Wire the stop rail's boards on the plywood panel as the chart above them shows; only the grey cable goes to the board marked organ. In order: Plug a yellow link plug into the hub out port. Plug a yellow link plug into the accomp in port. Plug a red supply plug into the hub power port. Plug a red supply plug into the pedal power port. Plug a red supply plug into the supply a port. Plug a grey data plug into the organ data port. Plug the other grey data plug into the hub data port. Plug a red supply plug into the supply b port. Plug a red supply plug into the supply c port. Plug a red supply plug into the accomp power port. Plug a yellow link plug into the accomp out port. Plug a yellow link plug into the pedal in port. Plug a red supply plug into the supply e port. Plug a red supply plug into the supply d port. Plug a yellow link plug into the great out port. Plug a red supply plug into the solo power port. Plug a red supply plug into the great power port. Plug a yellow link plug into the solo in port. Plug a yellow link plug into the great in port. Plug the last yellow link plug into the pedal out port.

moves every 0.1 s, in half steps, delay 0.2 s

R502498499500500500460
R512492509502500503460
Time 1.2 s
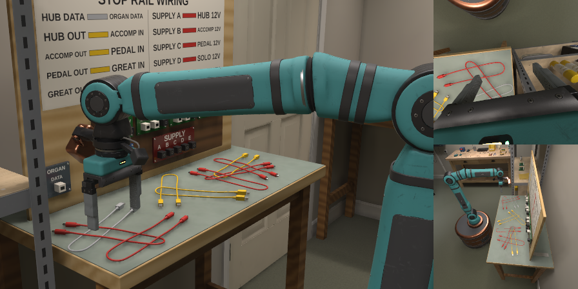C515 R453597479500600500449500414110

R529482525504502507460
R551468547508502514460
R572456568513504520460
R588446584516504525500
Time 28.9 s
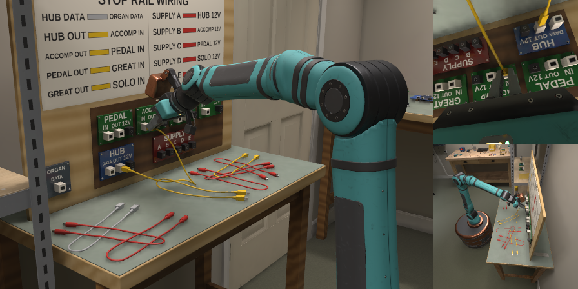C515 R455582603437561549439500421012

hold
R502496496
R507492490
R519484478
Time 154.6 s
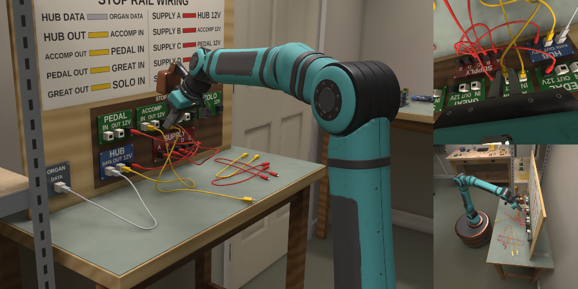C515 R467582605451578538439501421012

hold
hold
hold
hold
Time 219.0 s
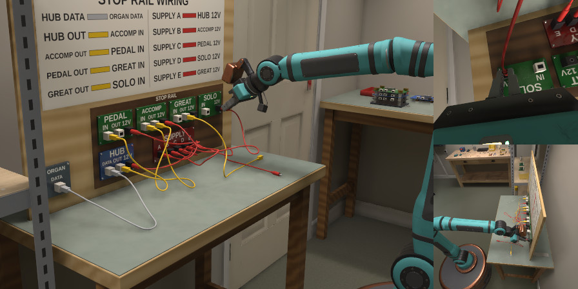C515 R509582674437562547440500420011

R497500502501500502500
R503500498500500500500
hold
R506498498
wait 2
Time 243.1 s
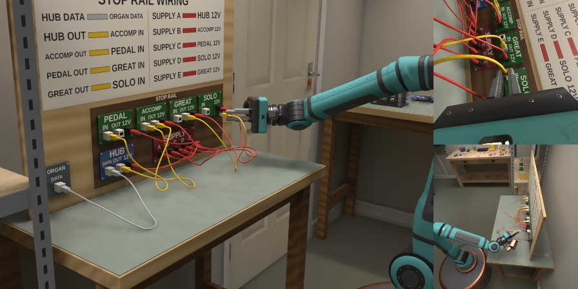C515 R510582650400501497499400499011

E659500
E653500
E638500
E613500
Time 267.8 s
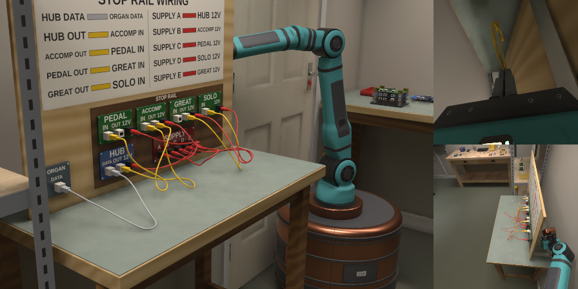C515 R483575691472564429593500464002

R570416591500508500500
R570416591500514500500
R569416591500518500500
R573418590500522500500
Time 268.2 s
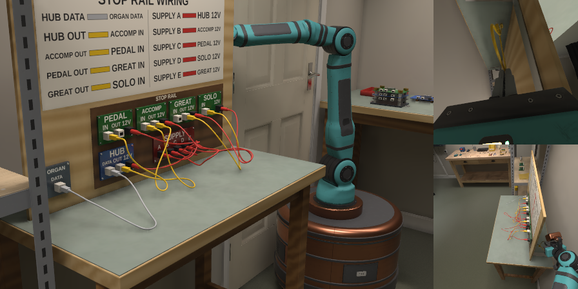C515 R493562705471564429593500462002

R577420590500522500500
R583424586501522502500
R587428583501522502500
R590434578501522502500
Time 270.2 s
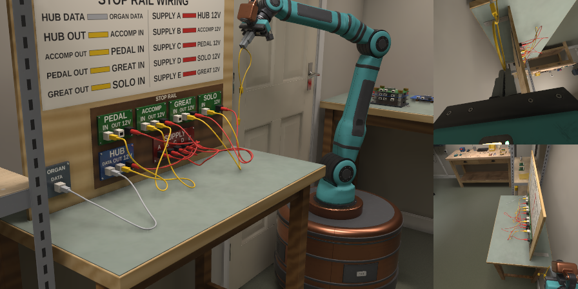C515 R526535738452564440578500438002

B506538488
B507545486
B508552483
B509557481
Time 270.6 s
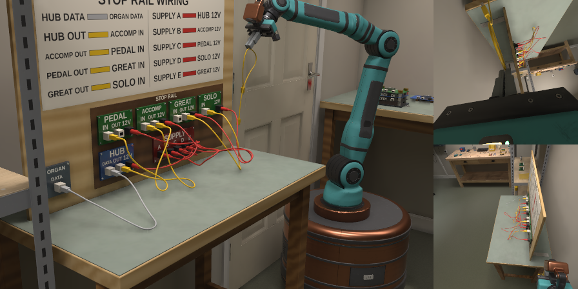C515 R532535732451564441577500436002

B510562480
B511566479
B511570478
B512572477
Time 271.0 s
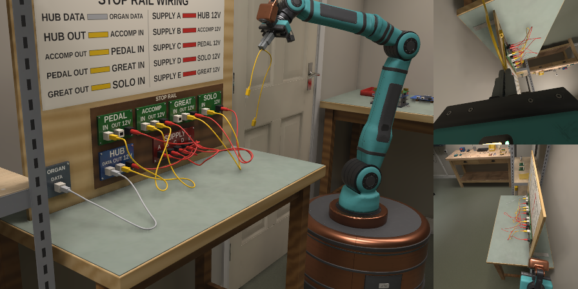C515 R544535722448564444573500432002

B512572477
B512572477
B511571477
B511568478
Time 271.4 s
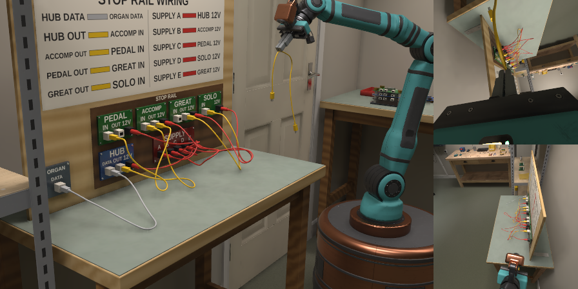C515 R559535707444564447569500427002

B511565479
B510560480
B509555482
B508549484
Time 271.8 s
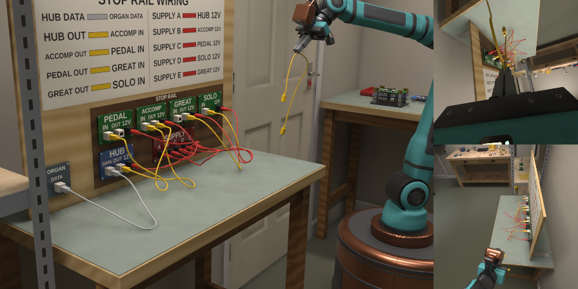C515 R572534693441564451564500423002

B506542487
B505535489
B504526491
B503518494
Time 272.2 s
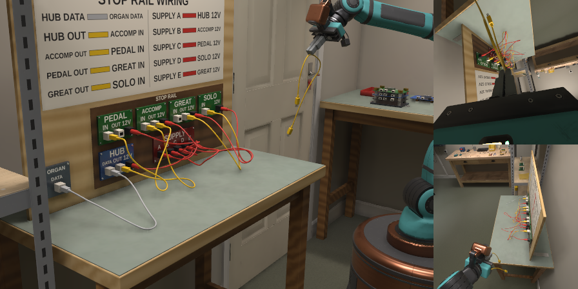C515 R581535681438564454560500420002

B501509497
B501504499
B504505497
B509510494
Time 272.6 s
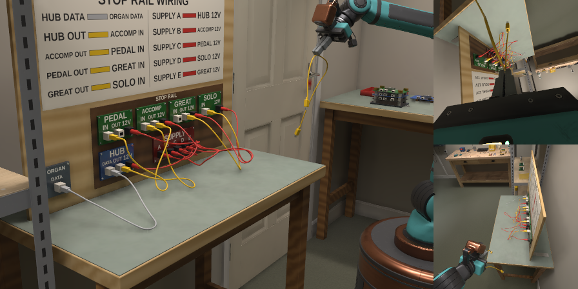C515 R584535676437564455559500419002

B514516491
B519521488
B523526485
B527530482
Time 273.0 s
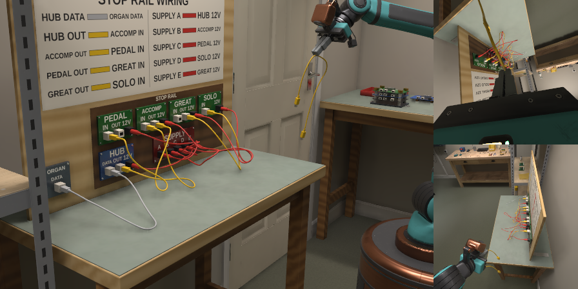C515 R583535674437564456557500418002

B531534480
B534538478
B538542475
B541545473
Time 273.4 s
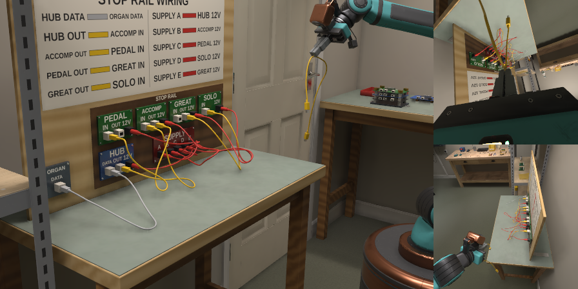C515 R580535665435564459553500415002

B544548471
B546551470
B548553469
B549554468
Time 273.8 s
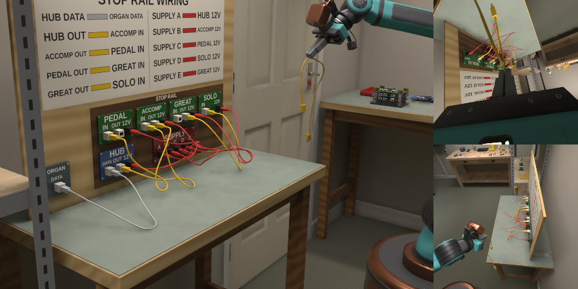C515 R573535652432564464546500411002

B550555467
B551556467
B552556467
B551555467
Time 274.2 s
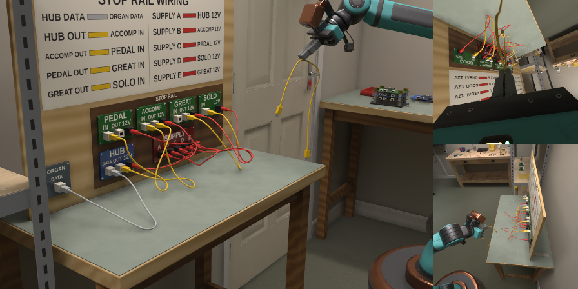C515 R565535636429564471538500407002

B550554467
B549554468
B547552469
B545550471
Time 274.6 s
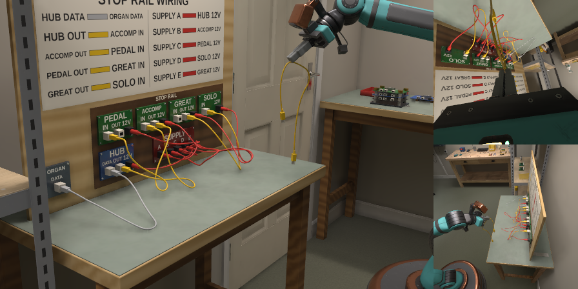C515 R554535621426564478529500404002

B543547473
B540544474
B536540476
B533536478
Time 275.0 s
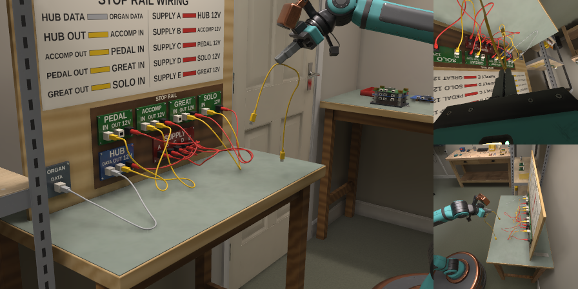C515 R543535608425564484521500402002

B529533481
B525528483
B521524486
B516518489
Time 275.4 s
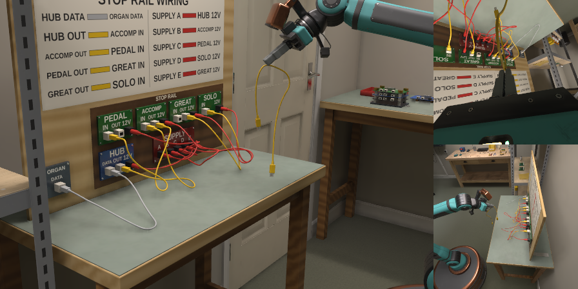C515 R534535600424564489514500401002

B512514492
B507508495
hold
hold
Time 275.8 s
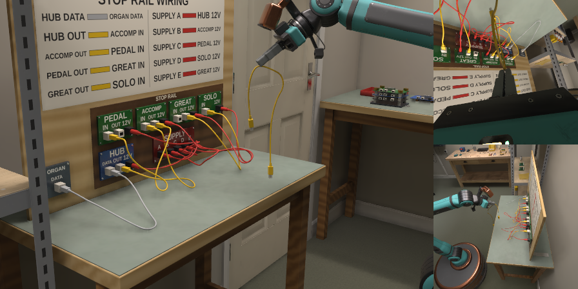C515 R529535595423564492511500401002

hold
hold
hold
hold
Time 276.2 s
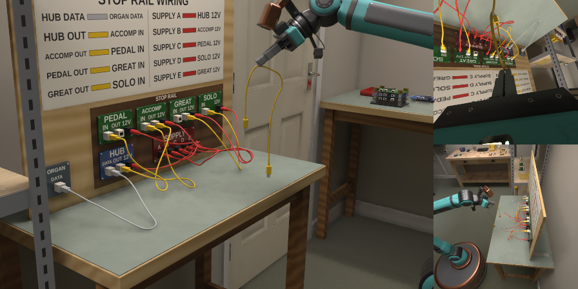C515 R529534595423564492510500401002

hold
hold
hold
hold
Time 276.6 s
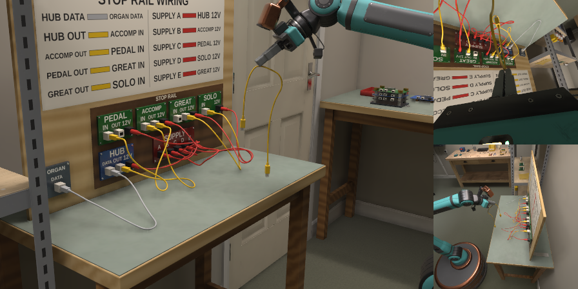C515 R529535595423564492510500401002

hold
hold
hold
hold
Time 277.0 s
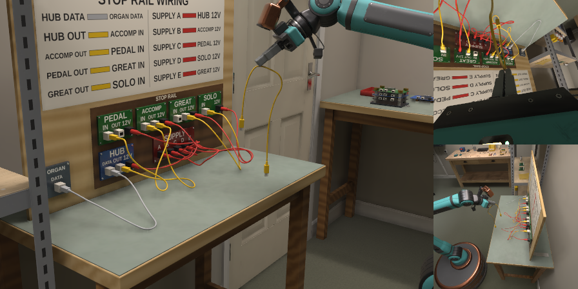C515 R529535595423564492510500401002

hold
hold
hold
hold
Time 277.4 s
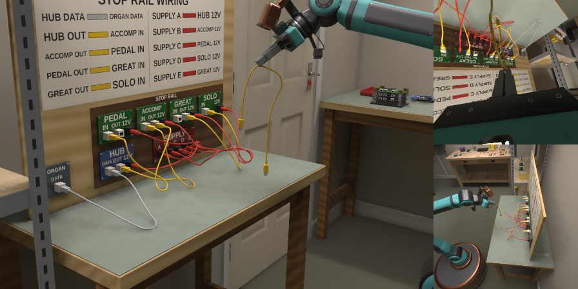C515 R529535595423564492510500401002

hold
hold
hold
hold
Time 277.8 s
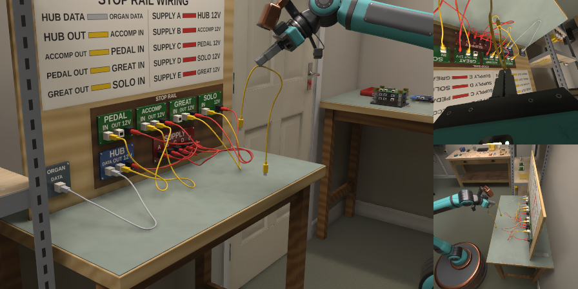C515 R529535595423564492510500401002

hold
hold
R505496509
R506498517
R509506525
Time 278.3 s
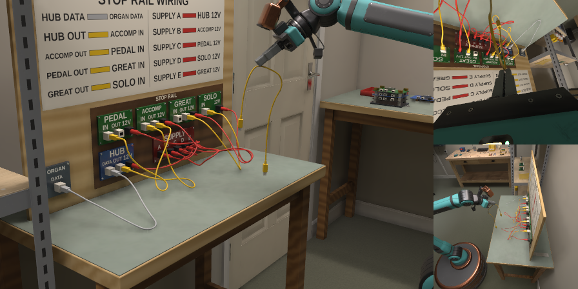C515 R529535595423564492510500401002

R509516527
R513530532
R516540536
R522554543
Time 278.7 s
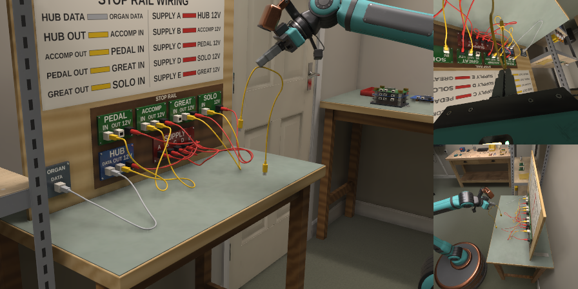C515 R530536599423564492510500401002

R527562551
R534574560
R541584567
R547596569500502498500
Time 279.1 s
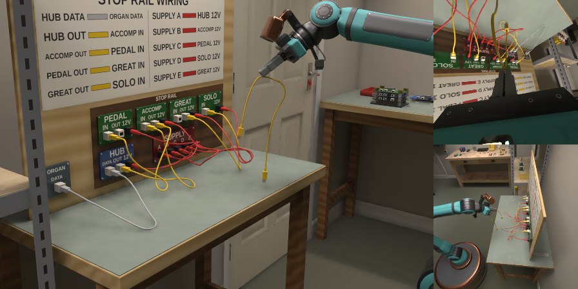C515 R533544605423564492510500401002

R551604568
R557610570
R561610573
R567608575
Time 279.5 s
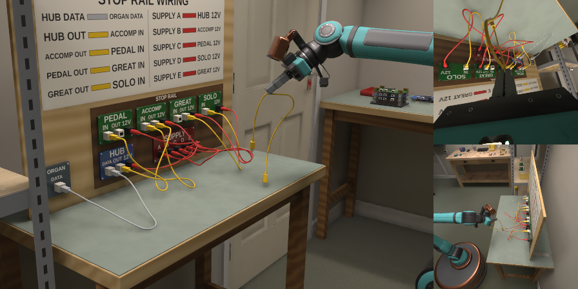C515 R539559616423564492510500401002

R569606577
R568606579
R566606579
R565608577
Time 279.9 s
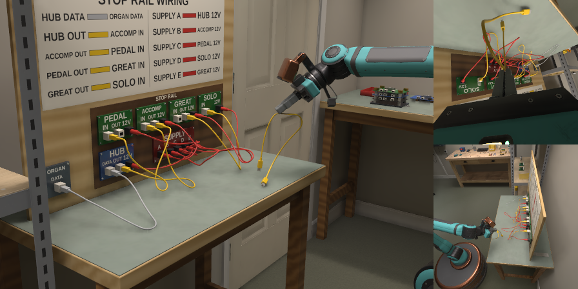C515 R549576628423564492510500400002

R565610575
R563610571
R560610566
R554604562
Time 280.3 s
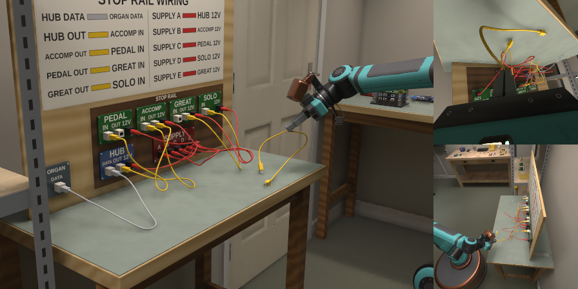C515 R559593640423564492510500400002

R549596555
R542584546
R536576540
R529562533
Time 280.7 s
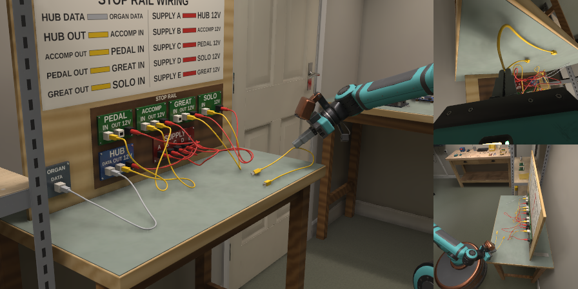C515 R567609649424564492510500400002

R523550526
R518536518
R513524511
R509514507
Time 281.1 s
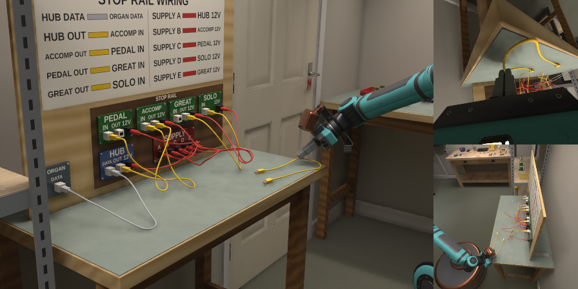C515 R571619655424564493510500400002

hold
R504502500
hold
hold
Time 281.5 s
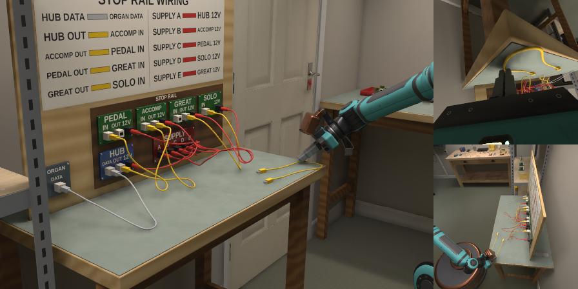C515 R572622656424564493510500400002

hold
R502496498500500500535
hold
hold
hold
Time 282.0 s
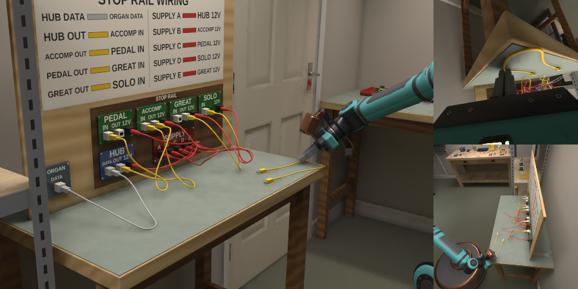C515 R572622656424564493510500400010

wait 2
R500496498
R497480494
R489464487500498500500
R467448471500496500500
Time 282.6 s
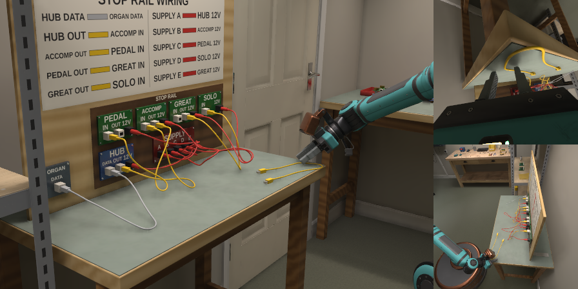C515 R572622656424564493510500400037

R442444452500492500500
R419452433500490500500
R404464421500488502500
R396474414500488502500
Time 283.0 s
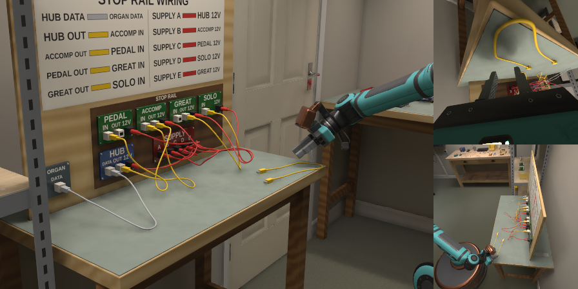C515 R566615651424565491512500401037

R395482416500488502500
R401490423500488502500
R412498434500490502500
R431502448
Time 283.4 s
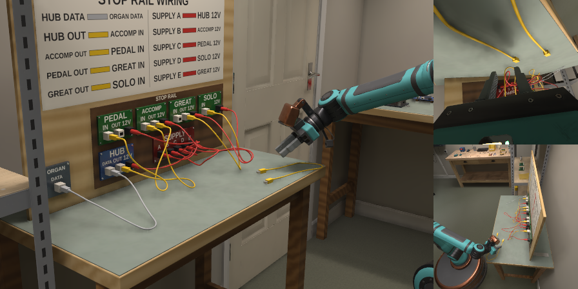C515 R551611639425565486518500402037

R449504461
R470502477
hold
hold
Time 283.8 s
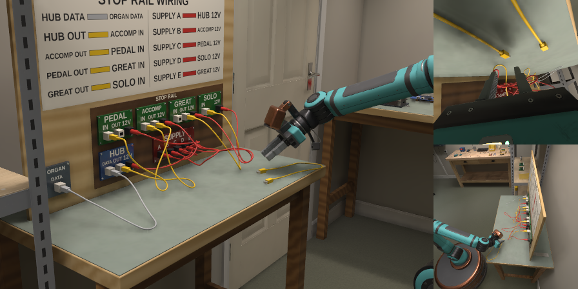C515 R540612631425564484521500402037

hold
R500498498
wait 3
R502506498500492500494
R502514498500482500500
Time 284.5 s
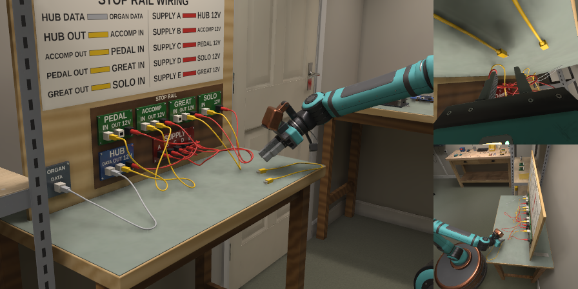C515 R538612630425564483522500402037

R502526500500472500500
R504534501500466500500
R504540501500470500500
R503540499500478500500
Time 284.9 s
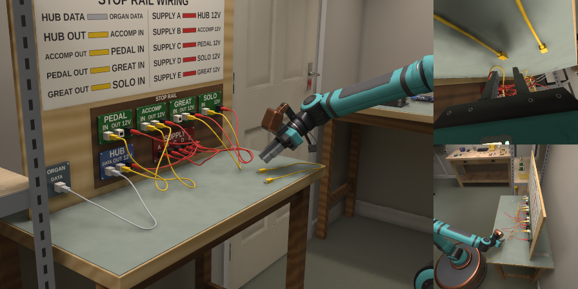C515 R538614630427564478528500404031

R503534499500486500500
R503526497
hold
hold
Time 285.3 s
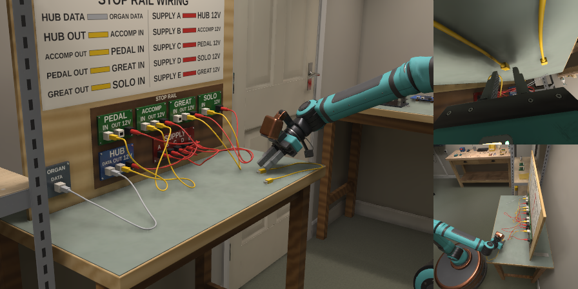C515 R538620630430564468541500409031

hold
hold
hold
R501498498500500500469
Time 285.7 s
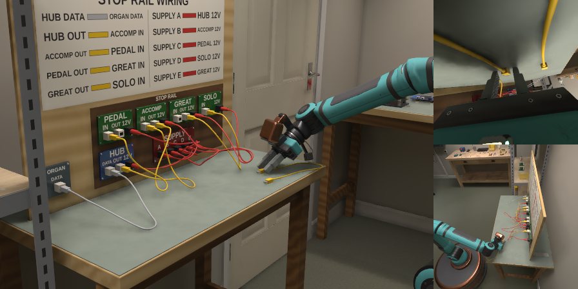C515 R539622630431564467542500409031

hold
hold
hold
R503488499
R501470498
